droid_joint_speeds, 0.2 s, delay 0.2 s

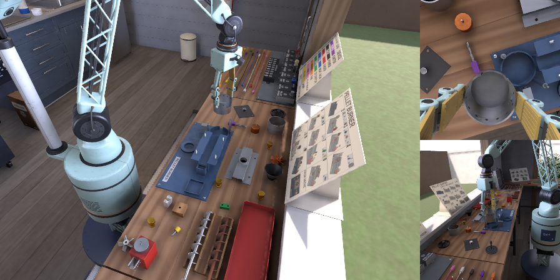R joints 51 15 117 1 47 65, 410 -459 182, 1 0 -100, -90 44 -1, 89. Torso joints 22. Base. Camera -608 -691 823, 72 20 -66, 30 -95 3

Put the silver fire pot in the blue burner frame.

[0.18, -0.10, 0.11, 0.03, -0.03, 1.27, 0.55, 0.000, 0.000, 0.000, 0.00]
